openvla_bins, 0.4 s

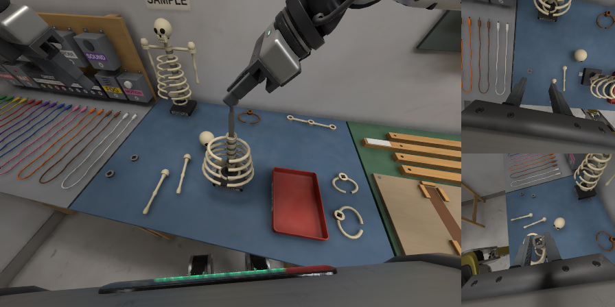R 4 -114 294, -63 36 69, 21 -78 59, 25. L -330 -154 327, 9 38 92, 95 24 -19, 46. Base. Head -4 53. Camera 470, 0 -60 -80

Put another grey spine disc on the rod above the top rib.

128 128 128 128 128 128 34 122 173 189 126 131 129 106 128 128 128 128 128
